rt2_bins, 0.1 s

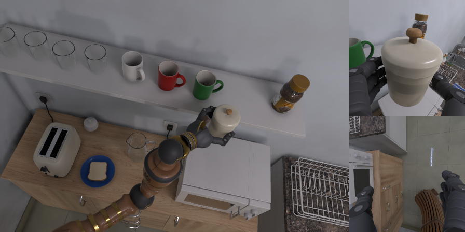R 419 -370 513, 41 1 -91, -62 -73 -28, 126, tips 0 -75 145, 23 74 147, 0 74 147, -23 74 147. L 745 254 797, 97 5 -24, 6 -100 0, 78, tips 0 52 145, 23 -44 147, 0 -44 146, -23 -44 147. Camera 285 31 1574, 37 36 -86, 82 -56 12

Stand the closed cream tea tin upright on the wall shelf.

0 128 128 128 128 128 128 0 128 128 128 128 128 128 128 128 128 128 128 128 128 128 128 128 128 128 127 128 128 128 128 128 128 128 128 128 128 128 128
